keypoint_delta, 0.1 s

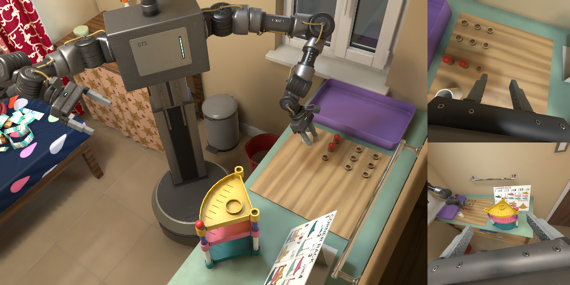R -423 772 818, 82 53 -20, -24 0 -97, 110. L 293 1251 1094, 44 85 -29, -55 0 -83, 46. Base. Camera 1444, -7 75 66, 100 10 0

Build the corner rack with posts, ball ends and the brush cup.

R500500500 L535523532509500507500500512 B500500500
